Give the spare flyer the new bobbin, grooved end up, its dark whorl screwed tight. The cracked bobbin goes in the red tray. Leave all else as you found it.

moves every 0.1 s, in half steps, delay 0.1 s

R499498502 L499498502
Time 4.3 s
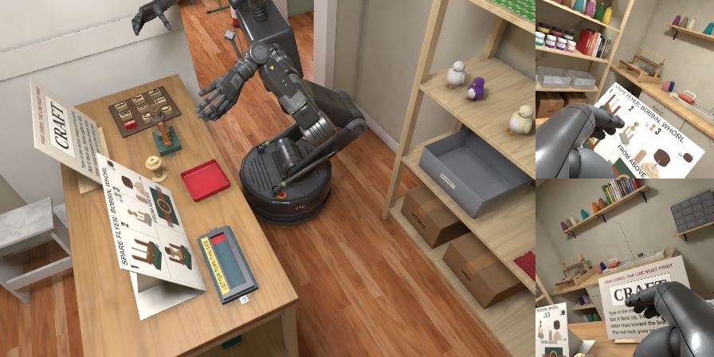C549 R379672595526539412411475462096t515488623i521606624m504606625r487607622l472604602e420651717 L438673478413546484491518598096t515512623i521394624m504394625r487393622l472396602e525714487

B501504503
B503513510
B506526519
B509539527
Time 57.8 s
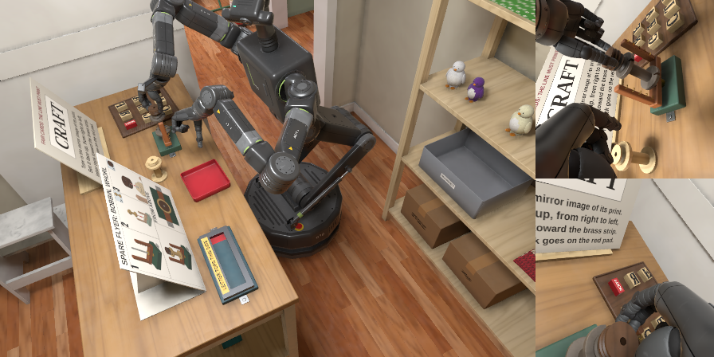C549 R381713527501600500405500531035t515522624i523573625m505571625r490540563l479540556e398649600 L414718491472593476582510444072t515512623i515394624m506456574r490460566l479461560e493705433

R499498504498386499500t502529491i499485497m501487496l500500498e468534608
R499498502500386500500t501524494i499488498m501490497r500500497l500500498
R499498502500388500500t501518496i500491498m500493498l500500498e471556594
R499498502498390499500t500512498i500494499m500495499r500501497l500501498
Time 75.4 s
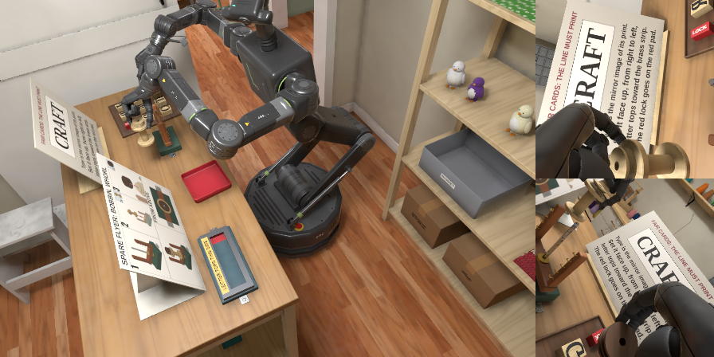C549 R365716576470593480461469414036t515521624i524572625m506571625r490543556l478542551e415699677 L376701501487591460594500467034t515487625i515419625m506456564r490458557l479459552e453690460

Rt501517496 L508436586502524501500t501481497i502519497m500499499r500499499l500499499
L517454590501524503500t501482497i501518497
L526472591499522502500t501483498i501516498r500499499
L526490578500516500500t501485498i501514498m500500499
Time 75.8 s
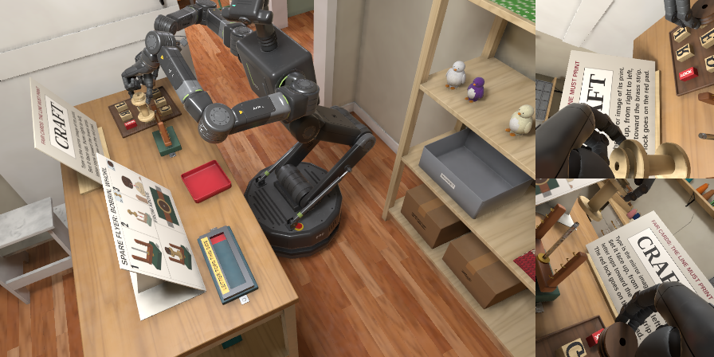C549 R365716576470593480461469414036t515521624i524572625m506571625r490543556l478542551e415699677 L379691520480591463588500452034t515486624i515420625m506455563r490457557l478459551e448684469

L520506555502512501500t501486498i501512499
Rt502519496i499489497 L513512528t501488499i501511499
L509508510t501489499i501510499
hold
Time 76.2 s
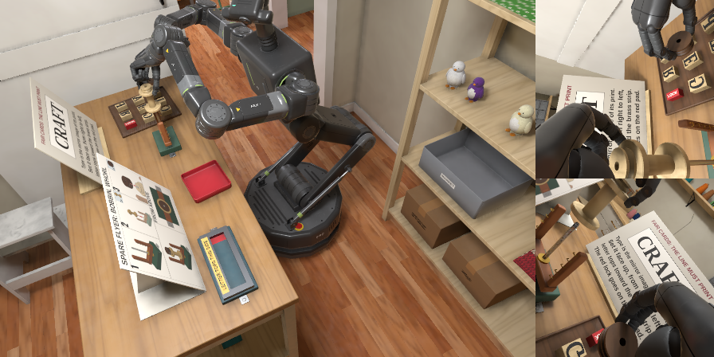C549 R365716576470593480461469414036t515521624i524572625m506571625r490543556l478542551e415699677 L381693528478591465585500447034t515486625i515420625m506455563r490457556l478458551e446685471

hold
Lt501488499i501512499
L503498499
Rt502520496m499492498 L503506499501500498500
L503512499
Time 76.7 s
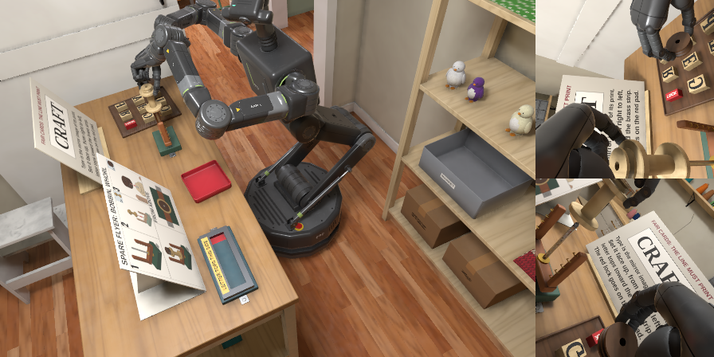C549 R365716576470593480461469414036t515521624i524572625m506571625r490543556l478542551e415699677 L381693528478591465585500447034t515486625i515420625m506455563r490457556l478458551e446685471

L503514499
L504510500
Rt502518496m500493498 L504508500
L503506499
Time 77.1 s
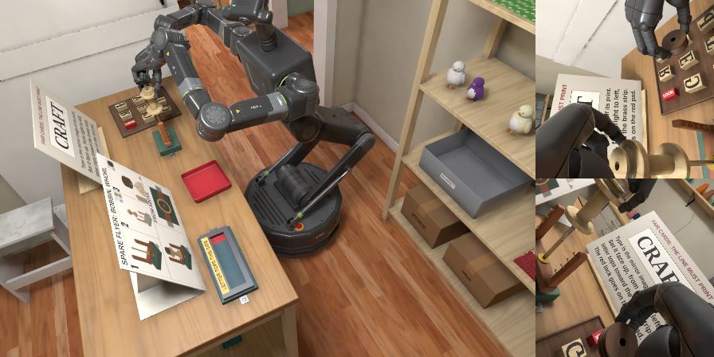C549 R365716576470593480461469414036t515521624i524572625m506571626r490543556l478542551e415699677 L381696528479591465585500447034t515486625i515420625m506455563r490457556l478458551e446687471

Rt502517497i499490498m500494498 L503504499
Rt502516497
Ri499491498
hold
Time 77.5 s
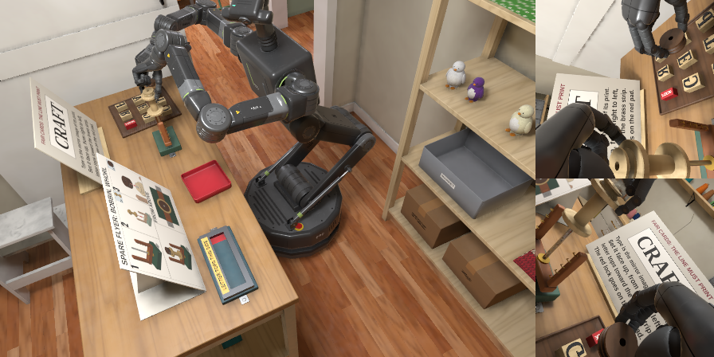C549 R365716576470593480461469414036t515520625i524572625m506571625r490543556l478542551e415699677 L381697528479591465585500447034t515486625i515420625m506455563r490457556l478458551e446688470

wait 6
L503500499
L503508499e501502498
L503516499e501504496
hold
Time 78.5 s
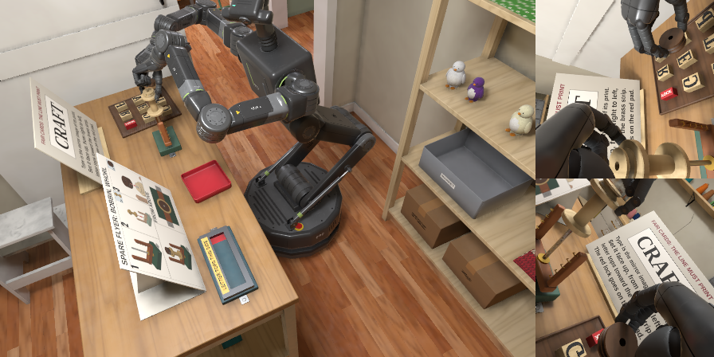C549 R365716576470593480461469414036t515520625i524572625m506571625r490543556l478542551e415699677 L381698528479591465585500448034t515486625i515420625m506455563r490457556l478458551e446688470

L504502500
L504498500
hold
hold
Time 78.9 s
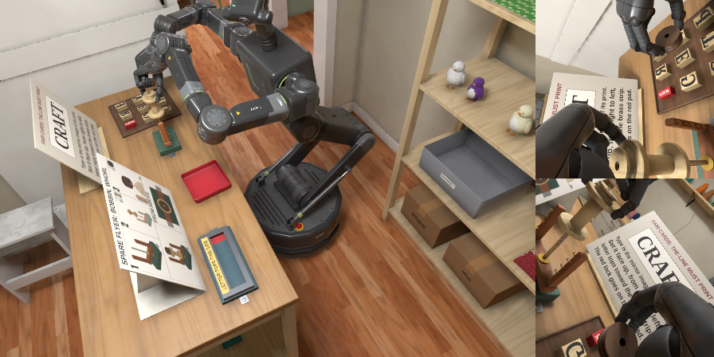C549 R365716576470593480461469414036t515520625i524572625m506571625r490543556l478542551e415699677 L381700528479591465585500448034t515486625i515420625m506455563r490457556l478458551e446688469

L503510499
L503522499
L503536499
L503544499
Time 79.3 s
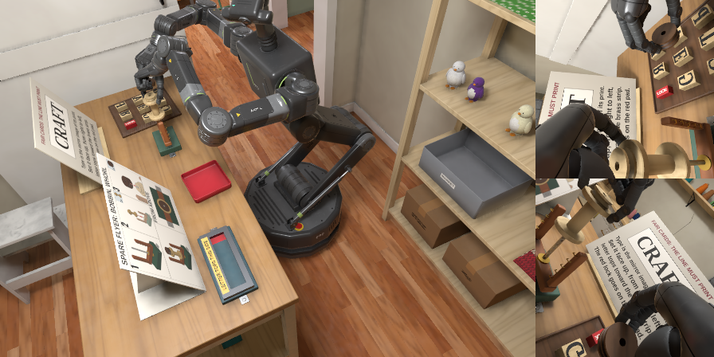C549 R365716576470593480461469414036t515520625i524572625m506571625r490543556l478542551e415699677 L381704528479591465585500447034t515486625i515420625m506455563r490457556l478458551e446691468

L503552499
L504556500
L504556500
L503548499
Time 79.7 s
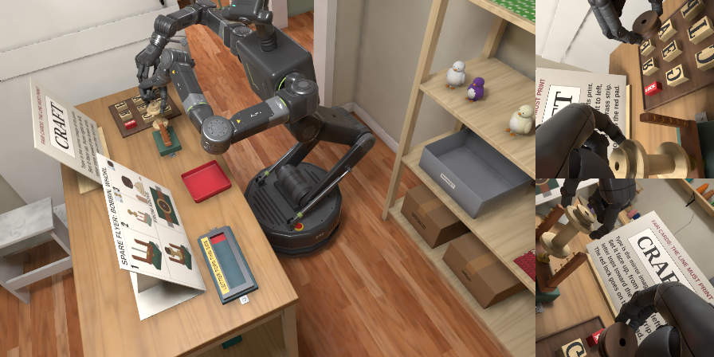C549 R365716576470593480461469414036t515520625i524572625m506571625r490543556l478542551e415699677 L381716528479591465585500447034t515486625i515420625m506455563r490457556l478458551e447699467

L503536499
L503522499
hold
hold
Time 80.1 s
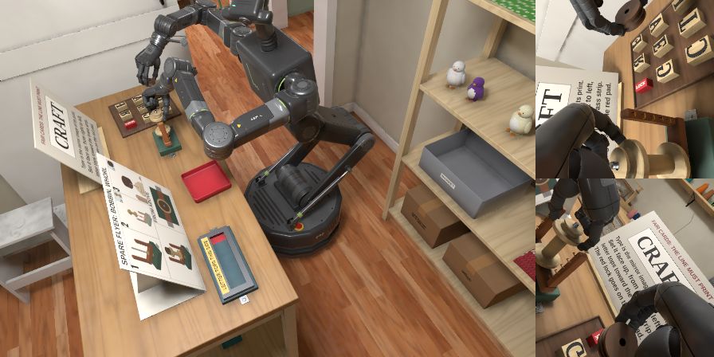C549 R365716576470593480461469414036t515520625i524572625m506571625r490543556l478542551e415699677 L381721528479591465585500447034t515486625i515420625m506455563r490457556l478458551e447702466

L504498500
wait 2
R522486504 L503498499500502500500t500494500i500506500
R541472511500498500500 L503498499500504500500t500501500i500501500
R564454518 L503496499500506500500i500499500
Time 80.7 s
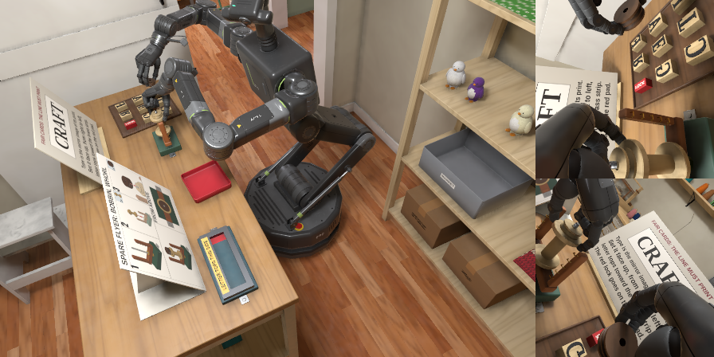C549 R368715577470593480461469414036t515520625i524572625m506571625r490543556l478542551e416699678 L381721528478591465585500447035t515487625i515419626m506455563r490457556l478458551e447702466

R581442522502496501500 L503494499500506500500t500501500i500498500
R591436524 L503486499t500502500i500498500
R595434525503496499500 L503474499t500503500i500497500
R594434523501494498500 L503460499t500508500i500492500m500501504r500501502l500501501
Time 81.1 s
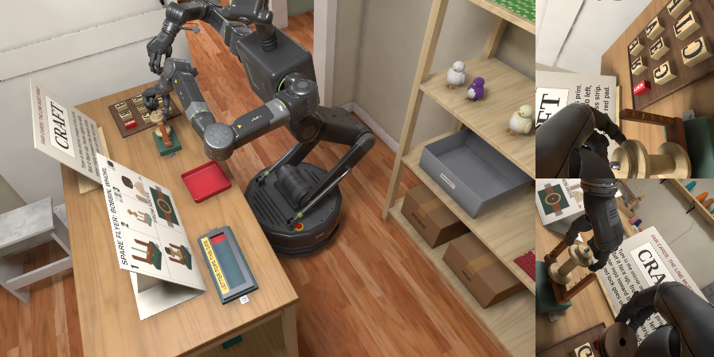C549 R384704581470593480463469413036t515520625i524572625m506571625r490543556l478542551e421700681 L381720528478591466583499444038t515489625i515417626m506455563r490457556l478458551e448701466

R594432523501494498500 L505448498t500510500i500491500m500501506r500503504l501503503
R593432520503494499500 L521440489501500496500i500494500m500500506r500502506l501502505
R595428519503494497500 L541436477504498491500m500500506r500500504e515458484
R595428514503492497500 L567452459508498484500m500500505r500500503l500500502
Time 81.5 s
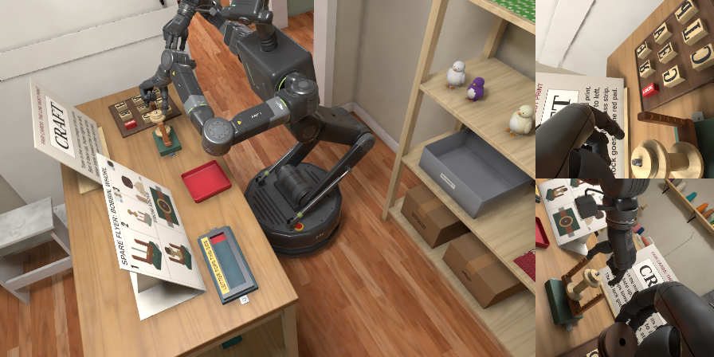C549 R402690586471593479466469411036t515520625i524572625m506571625r490543556l478542551e419697680 L384709526479592466583498444052t515498625i515408626m506456569r490460561l479461555e448695465

R594426512503492499500 L586474447512498479500m500501504r500500502l500500502
R593424507503490499500e460432459 L597496441514496475500r500500502
R592422505505490498500 L597510441512496473500m500500501r500500502
R591420502505488498500 L597522442513496471500r500500502l501500502e563506440
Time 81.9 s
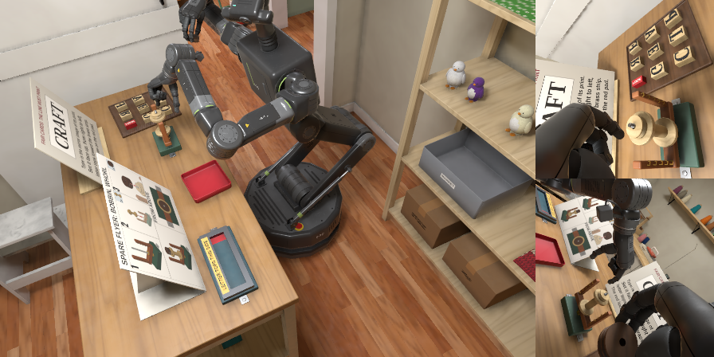C549 R421676588473594479471471409036t515520625i524572625m506571625r490543556l478542551e410684672 L401705516493596474583491446052t515499625i515408626m506457574r490459564l478461558e458696454

R589420495505486498500 L595530446513496471500e573508438
R584418482505482498500 L593536447514496469500
R577416471508478497500 L591542447516496470500
R558420449508470497500 L589546446516496468500
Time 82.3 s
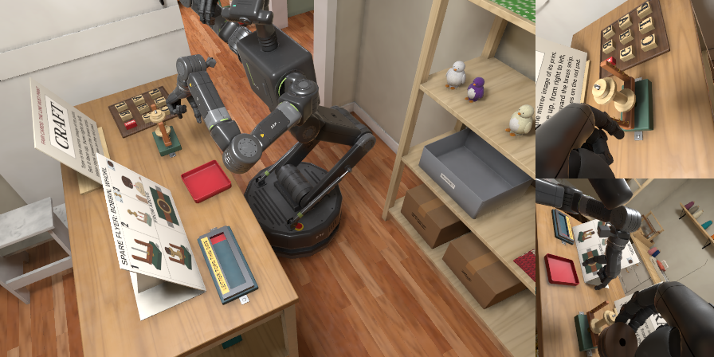C549 R438659586476595479481474405036t515520625i524572625m506571625r490543556l478542551e406663658 L421712505514598483582479446052t515499625i515408626m506456574r490459566l479461559e472700442

R534430427510464497500e487430416 L589546446516496468500
R499454408512460496500e473460417 L586544449515496467500
R467482400512458496500 L580540453514496469500
R442508403510460497500 L563530464512498475500
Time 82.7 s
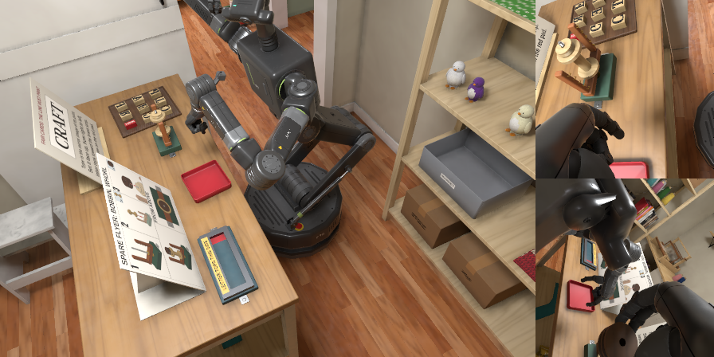C549 R443648571483597482505482402036t515520625i524572625m506571625r490543556l478542551e401654641 L439721495535593494577468446052t515499625i515408626m506456574r490459566l479461559e489708435

R431524412508462497500 L544518474509498482500
R426536423508464497500 L524508488506498489500
R425546431507468498500e457546450
R425552438507470498500e462548458
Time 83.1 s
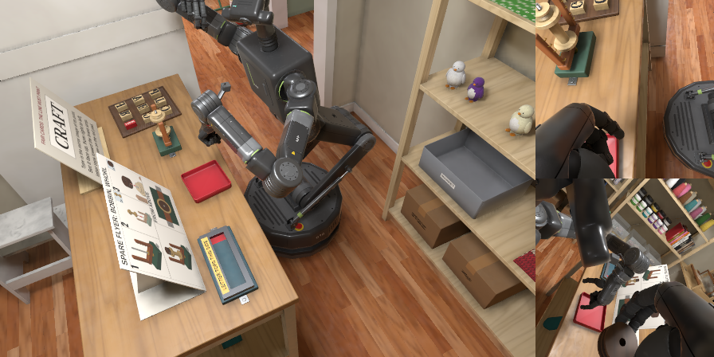C549 R428654553490598485531489406036t515520625i524572625m506571625r490543556l478542551e390662628 L447725490545589500574462445052t515499625i515408626m506456574r490459566l479461559e495711433

R424558441507470498500e466550459
R422564445507468498500
R423568450509470499500
R425570455507472498500
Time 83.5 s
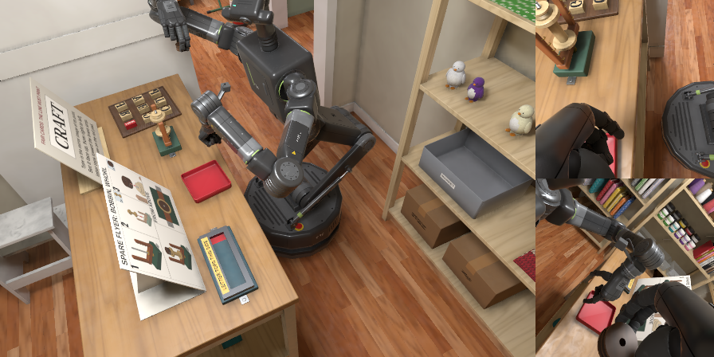C549 R412666541495599489551493414036t515520625i524572625m506571625r490543556l478542551e384673619 L447725490545589500574462445052t515499625i515408626m506456574r490459566l479461559e495710433

R428572458507472498500
R429576462507470498500
R429580467509470499500e488542457
R432584470509472499500t501516497i498490498m501495499e491542460
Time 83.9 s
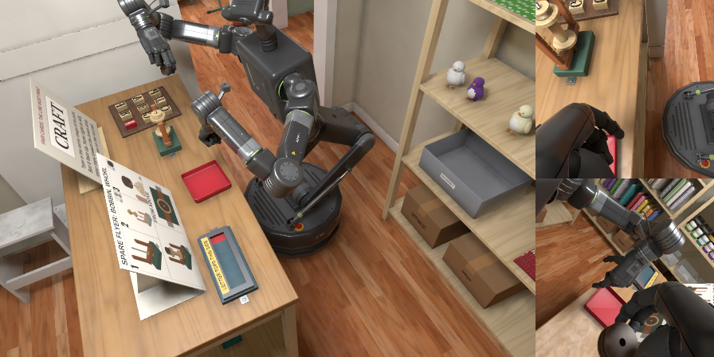C549 R397682533499600494567496426036t515520625i524572625m506571625r490543556l478542551e380683610 L447725490545589500574462445052t515499625i515408626m506456574r490459566l479461559e495710433

R433586475506472500500e493540461
R441584480504474500500e496538466
R453580484504478500500 L501498503
R471568491
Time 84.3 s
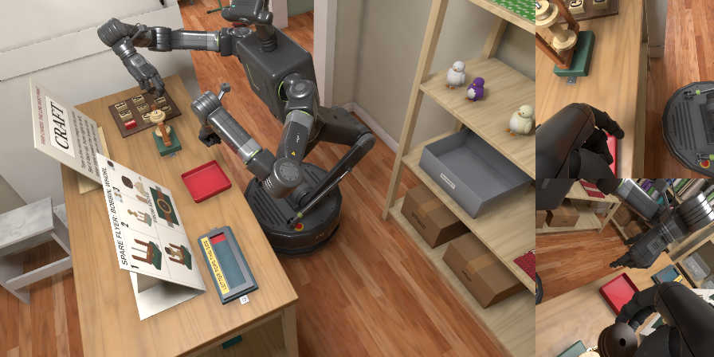C549 R384700528501600499580499440036t514520625i524572625m507571626r490543556l478542551e379691603 L447725490545589500574462445052t515499625i515408626m506456574r490459566l479461559e495710433

R490548498502494501500
R499524502t501515497i498491498
R501506503
hold
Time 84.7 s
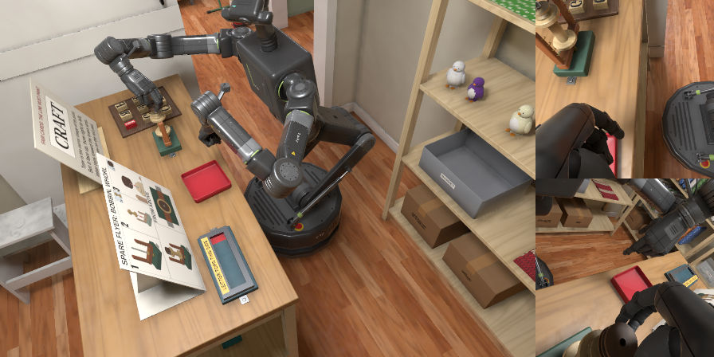C549 R381709527501600500583499444036t514520625i523572625m507571626r490543556l478542551e379695602 L447725490545589500574462445052t515499625i515408626m506456574r490459566l479461559e495710433

Ri499491498
hold
Rt502516497m500494498
hold
R500498504 L500498504
hold
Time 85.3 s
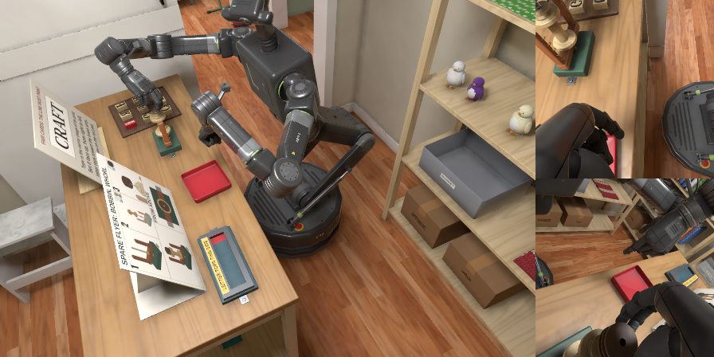C549 R381709527501600500583499444036t514520625i523572625m507571626r490543556l478542551e379695603 L447725490545589500574462445052t515499625i515408626m506456574r490459566l479461559e495710433

hold
hold
R504506501
R504514500
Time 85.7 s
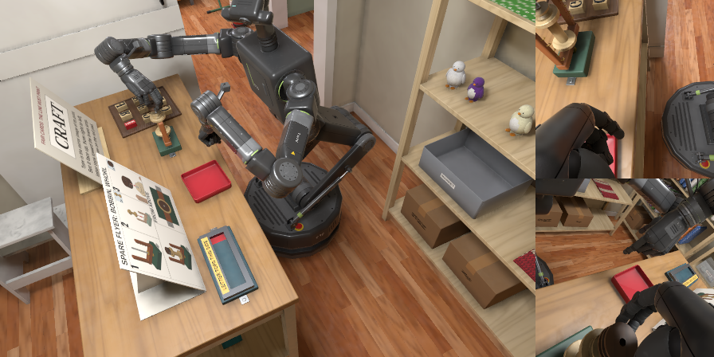C549 R381709527501600500583499444036t514520625i523572625m507571626r490543556l478542551e379695603 L447725490545589500574462445052t515499625i515408626m506456574r490459566l479461559e495710433

R503516499
R502512501
R501508503
R501508503
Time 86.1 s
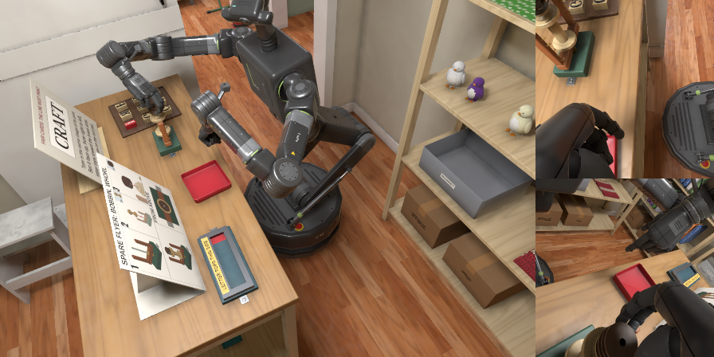C549 R381712527501600500583499444036t514520625i523572625m507571625r490543556l478542551e378697603 L447725490545589500574462445052t515499625i515408626m506456574r490459566l479461559e495710433

Rt502517496
Rm500494498
Rt502518496i499490498
Rt502520496i499489498m500492498
Rt503523495
R502500501500510500500i499488497m500491497
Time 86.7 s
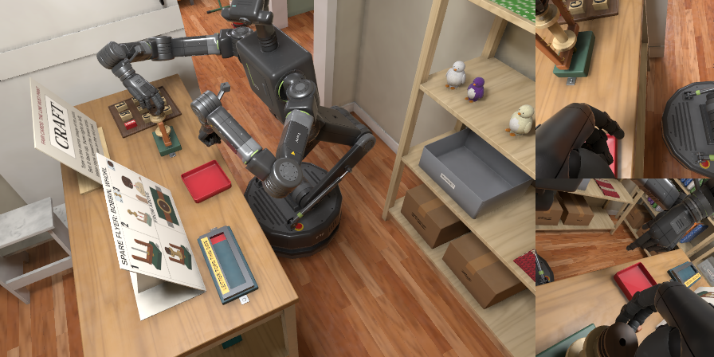C549 R381713527501600500583500444036t514520624i523572625m507571625r490543556l478542551e378698604 L447725490545589500574462445052t515499625i515408626m506456574r490459566l479461559e495710433

R503500503500530500500t503522495i499489497m500492497
R503500503500558500500t503520496m499493498e498498555
R500500504500588500500t503519496i498491498
R500500504500608500500
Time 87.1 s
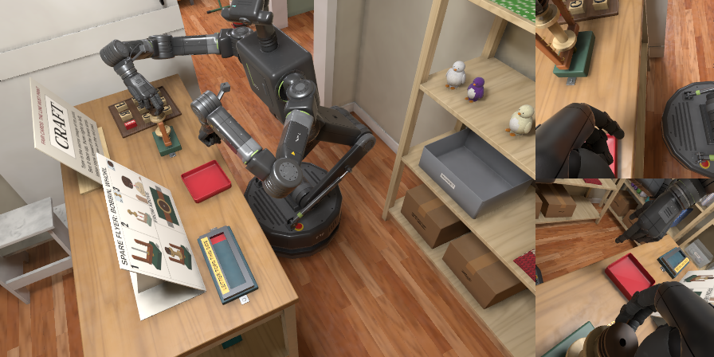C549 R381713527500600501564500423036t513520624i524571625m506571625r490543556l478542551e378697613 L447725490545589500574462445052t515499625i515408626m506456574r490459566l479461559e495710433

R502500505500612500500
R502500505500612500500
R503500503500612500500e509460533
R503500503500614500500
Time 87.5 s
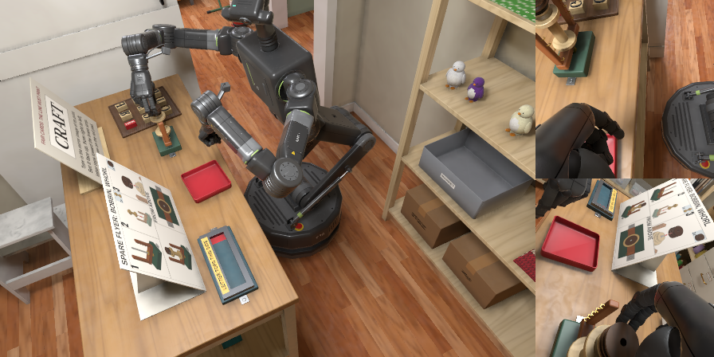C549 R381713527501600501491501400036t513521624i523572625m506571625r490543556l478542551e380692624 L447725490545589500574462445052t515499625i515408626m506456574r490459566l479461559e495710433

R503500503499616502500t505519496i499489498m500492498
R503500503499616502500
R505500504500618500500
R506500502500616500500e511438414
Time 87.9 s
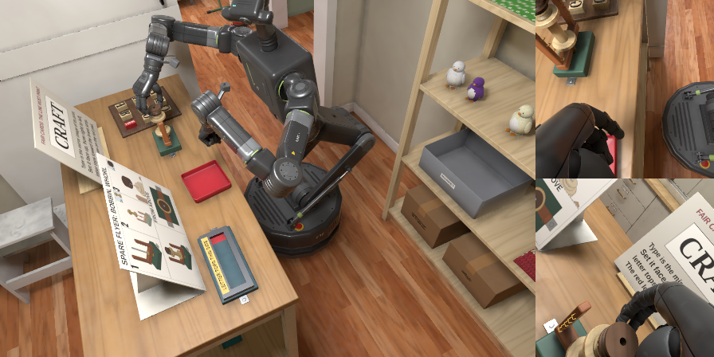C549 R381713528501600500422501438036t515521624i523573625m506571625r490543556l478542551e380683616 L447725490545589500574462445052t515499625i515408626m506456574r490459566l479461559e495710433

R506500500502616501500t502518496e529406413
R506500500504618501500e549382410 L502498501
R504500500504620501500t503517497i499489498e565382407
R504502501502618501500t503516497m500492498e576396407
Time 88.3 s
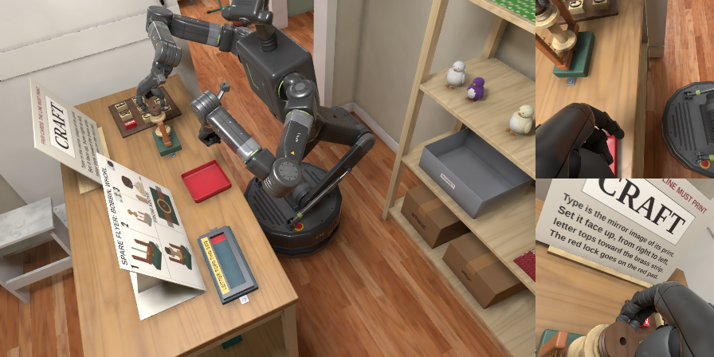C549 R381713528501600500401501515036t514521624i523573625m506571625r490543556l478542551e389662598 L447725490545589500574462445052t515499625i515408626m506456574r490459566l479461559e495711433

R504500501502618501500e575422409
R504500501500620500500m500493498e558460413
R502500501500618500500e546486419
R502500501500600500500t501515497i499490498e530500437
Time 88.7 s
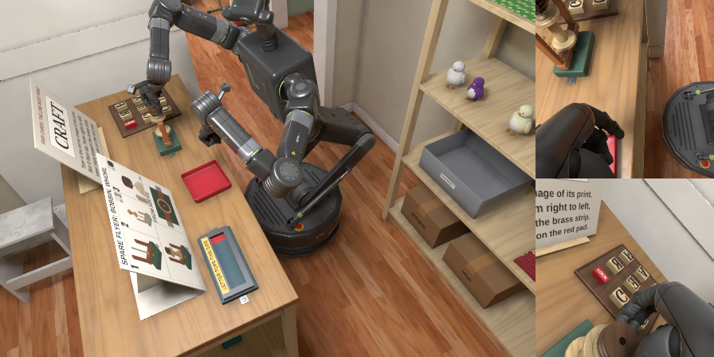C549 R381713527500600500445500583036t515521625i524573625m506571625r490543556l478542551e401651581 L447725490545589500574462444052t515499625i515408626m506456574r490459566l479461559e495711433

R502500501500558500500
hold
hold
hold
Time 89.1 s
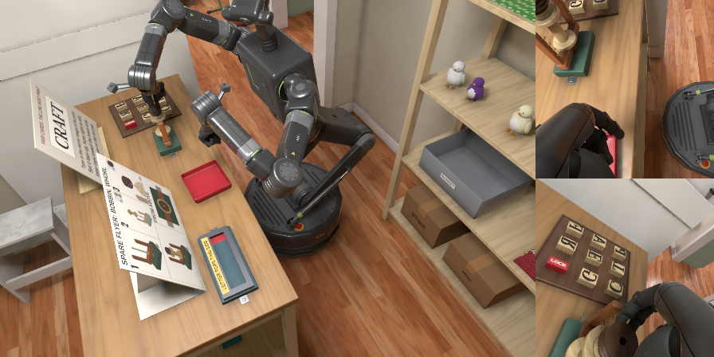C549 R381713527500600500477500597036t514521625i524573625m506571625r490543556l478542551e403652577 L447725490545589500574462445052t515499625i515408626m506456574r490459566l479461559e495710433

R501500503500496500500t502513498i499492499m500495499
R501500503500490500500t501505499i500497499m500498499
R501500503500476500500t500499500i500501500m500501500
R501500503500456500500i500501500m500501500
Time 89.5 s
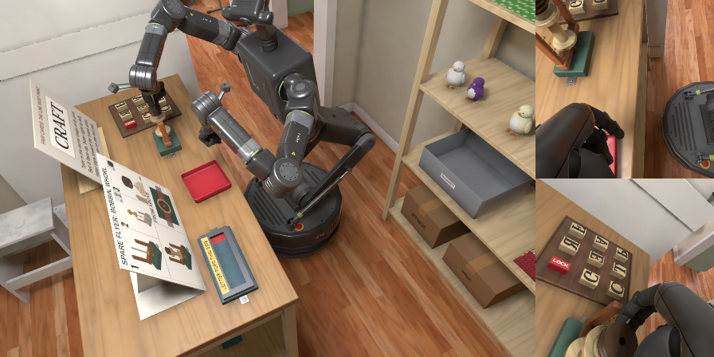C549 R381713527500600500469500595038t515520625i524574625m506572625r490543556l478542551e403651578 L447725490545589500574462445052t515499625i515408626m506456574r490459566l479461559e495710433

R501500503498426499500t499498500i500501500m500502500
R499498502498402499500t499498500i500502500m500502500e493478559
R500496504498388499500t500495500i500504500m500505500r500500501
R500496504500384500500t500495500i500506500m500506500r500499504l500500503
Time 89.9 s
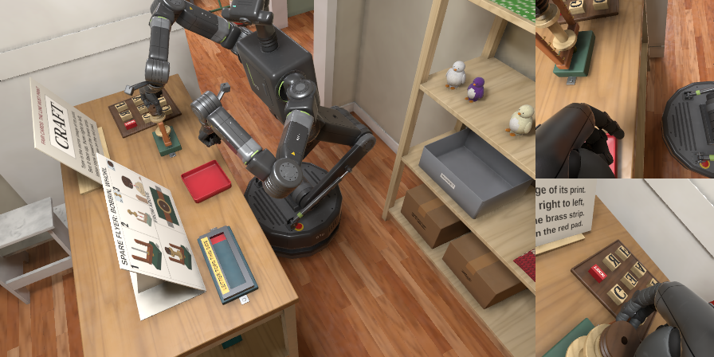C549 R381714527501600500419501558044t514517625i524577625m506575626r490543556l478542551e401648590 L447725490545589500574462445052t515499625i515408626m506456574r490459566l479461559e495711433

R500498504499386502500i500503500l501498505e475504595
R499498502497386501500m500502500r501497504l500499503
R499498502498386499500r500499505l501498504e468532608
R499498502498386499500t501500500r500499505
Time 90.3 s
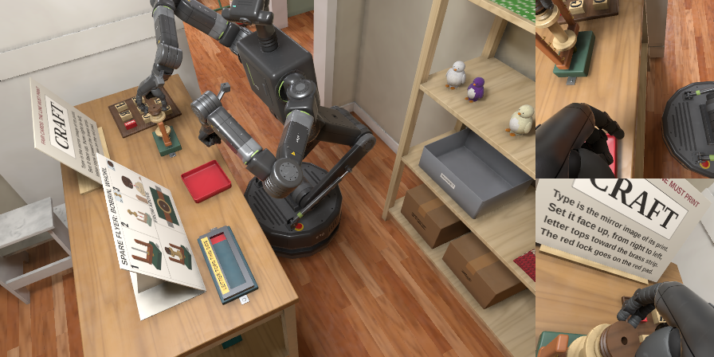C549 R381714527501600500402501481051t514514625i524580625m506580626r490540562l478540556e395651610 L447725490545589500574462445052t515499625i515408626m506456574r490459566l479461559e495711433

R499498502498388499500r500501503l501499503
R499498502498388499500r500500502l500500502e471566583
R499498502498394499500
R499498502498402499500l500500501
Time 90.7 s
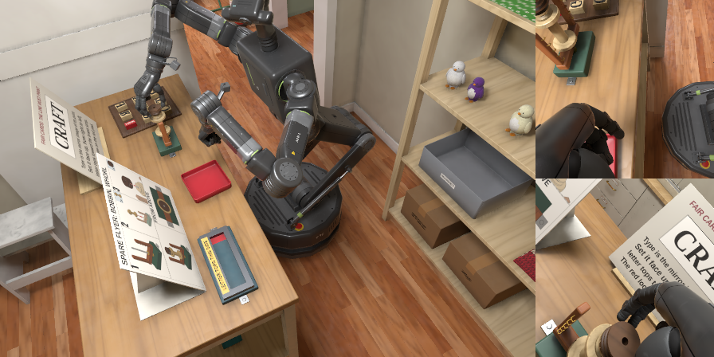C549 R381713527500600501444500417051t515514625i524580625m506580626r490540566l479539559e390663627 L447725490545589500574462445052t515499625i515408626m506456574r490459566l479461559e495710433

R500500500498404499500e466584515
R500500500499404497500e459606491 Le500498500
R497500501501400498500e458612463
R499500502501392498500
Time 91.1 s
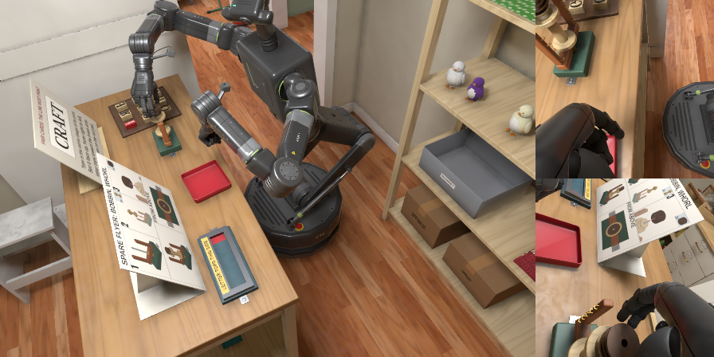C549 R381714527500600501510501400051t515514625i524580625m506580626r490540566l479539560e382683626 L447725490545589500574462445052t515499625i515408626m506456574r490459566l479461559e495710433

R502498501498388499500
R504498500498386499500
R504498500498396499500
R504498500500438500500
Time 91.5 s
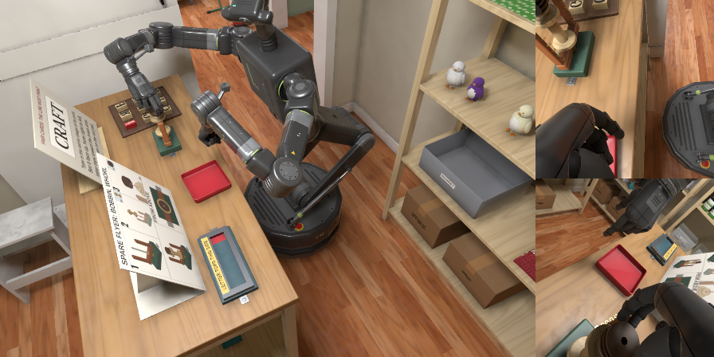C549 R381714527501600499577499436051t515514625i524580625m506580626r490540566l479539560e379691610 L447725490545589500574462445052t515499625i515408626m506456574r490459566l479461559e495710433

hold
hold
R501498503
Rt500501500i500499500m500498500
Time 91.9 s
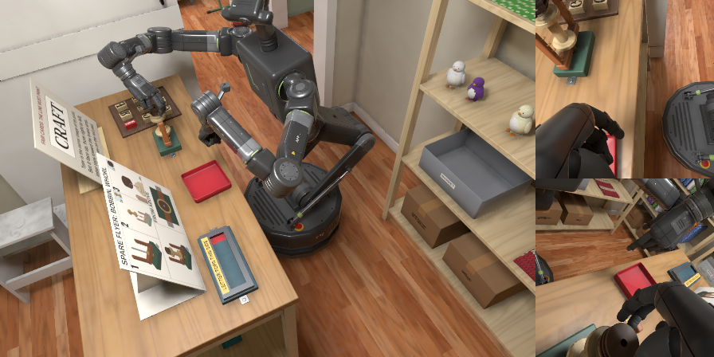C549 R381713527500600500583499444051t515514625i524580625m506580626r490540566l479539560e379691607 L447725490545589500574462445052t515499625i515408626m506456574r490459566l479461559e495710433

Rt500505500i500495500m500495500
R500498500500504500500m500495500
R500498500500508500500t500505500i500495500m500494500
R501498503500512500500t500505500i500495500m500495500 L501498503
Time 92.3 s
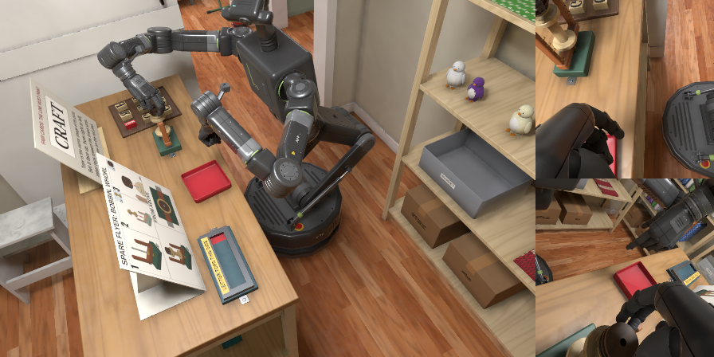C549 R381714527500600500581500441042t515518625i524575625m506574626r490540566l479539560e379691608 L447725490545589500574462445052t515499625i515408626m506456574r490459566l479461559e495710433

R501498503500524500500
R501498503500538500500t501510498i499495499m500496498r500500499l500500499e501494537
R501498503500564500500t503526493i498489497m500489496r500500497l500500497
R500498504500592500500t505536487i498483495m500484493l501500497
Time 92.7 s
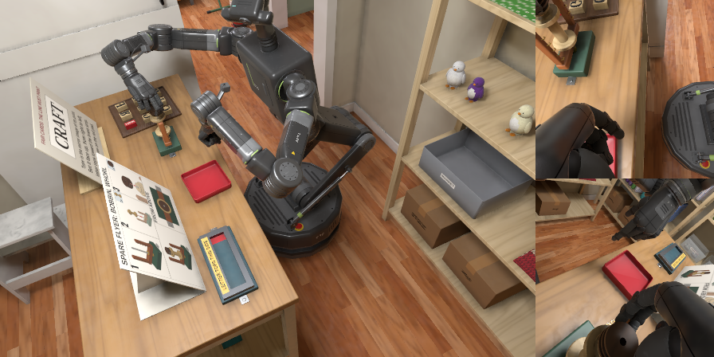C549 R381714527500600501561500421036t514521624i524572625m506571625r490540565l478539558e379690615 L447725490545589500574462445052t515499625i515408626m506456574r490459566l479461559e495710433

R502498505500604500500t504532489i498484496m500486495r500500497e513474573
R503498503500606500500t504531490i498483496m499484495r500500497l501501498
R504496501500604500500t504528491i498484496m499485495l501500498
R504498501500604500500t504525493i498486497m500487496r500500497l500500498
